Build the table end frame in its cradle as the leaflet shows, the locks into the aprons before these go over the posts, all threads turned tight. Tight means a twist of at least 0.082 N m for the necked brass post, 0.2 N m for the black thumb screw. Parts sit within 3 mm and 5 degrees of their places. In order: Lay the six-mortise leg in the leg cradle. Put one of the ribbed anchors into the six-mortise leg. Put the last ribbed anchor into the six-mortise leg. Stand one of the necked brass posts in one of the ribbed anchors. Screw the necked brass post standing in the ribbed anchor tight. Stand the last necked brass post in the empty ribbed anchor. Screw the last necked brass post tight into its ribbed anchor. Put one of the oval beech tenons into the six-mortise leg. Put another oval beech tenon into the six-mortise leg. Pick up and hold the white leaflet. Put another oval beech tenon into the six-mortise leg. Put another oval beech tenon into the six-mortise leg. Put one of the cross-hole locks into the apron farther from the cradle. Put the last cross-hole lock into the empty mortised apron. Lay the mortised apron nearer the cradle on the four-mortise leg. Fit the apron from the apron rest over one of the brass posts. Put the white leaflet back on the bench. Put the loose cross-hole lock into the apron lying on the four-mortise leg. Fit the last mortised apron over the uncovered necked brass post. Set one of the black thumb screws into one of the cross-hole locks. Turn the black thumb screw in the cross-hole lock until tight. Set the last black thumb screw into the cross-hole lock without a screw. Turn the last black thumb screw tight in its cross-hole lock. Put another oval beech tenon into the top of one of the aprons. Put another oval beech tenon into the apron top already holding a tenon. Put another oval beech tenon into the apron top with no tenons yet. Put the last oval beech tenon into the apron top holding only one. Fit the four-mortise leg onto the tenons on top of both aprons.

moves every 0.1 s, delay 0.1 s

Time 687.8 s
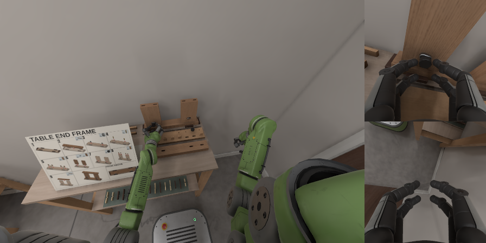C548 R589657342507599516457489590020t519482647i518518646m482518647r482482647e555624267 L456654375494527596589458517029t519522646i518477646m482478646r482522646e452640238

hold
hold
hold
L500500500t499496500i500504500m500504500r500495500
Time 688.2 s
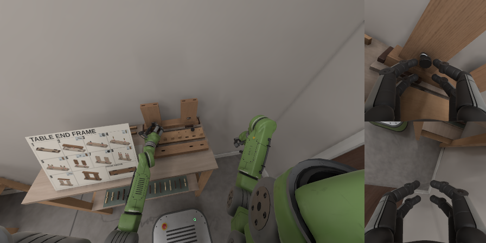C548 R589657342507599516457489590020t519482647i518518646m482518647r482482647e555624267 L457654375498522598580442514029t519522646i518477646m482477646r482523646e452641237

hold
Lt500496500i500504500
Lt500501500i500504500m500504500r500495500
Li500499500m500504500
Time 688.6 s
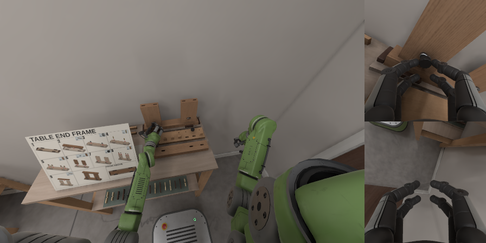C548 R589657342507599516457489590020t519482647i518518646m482518647r482482647e555624267 L457654375498522598580442514023t518519646i518480646m482481646r482518646e452641237

Lm500504500
Lt500488496i500516494m500514495r500486494
Lt500477491i500531485m500527486r500472485
Lt500470485i500541476m500535477r500464476
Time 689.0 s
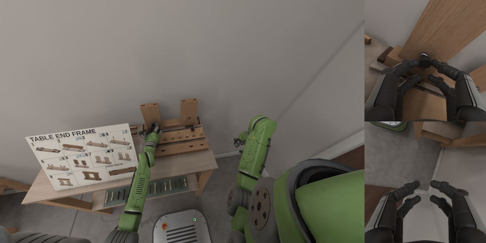C548 R589657342507599516457489590020t519482647i518518646m482518647r482482647e555624267 L457654375498522598580442514021t518518646i518482646m482490644r482509644e452641237

Lm500527482r500473482
L499500499499500511500r500474483
L497501499495500531500t500473486i500538478m500525484r500475484
L495501499492500547500t500473487i500537479m500525485r500476485
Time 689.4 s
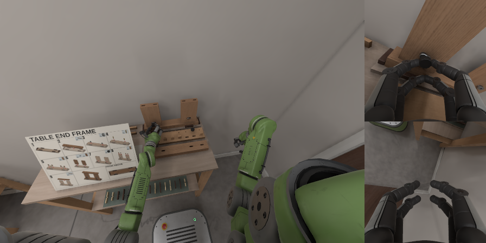C548 R589657342507599516457489590020t519482647i518518646m482518647r482482647e555624267 L457654375496523597586451515018t518517646i518483646m482494642r482504641e452640237

L494500498491500552500
L494499498491500553500t500474487i500537480m500524486r500477486
L494497499490500552500
L494496499490500552500t500475488i500536481m500523487r500478487
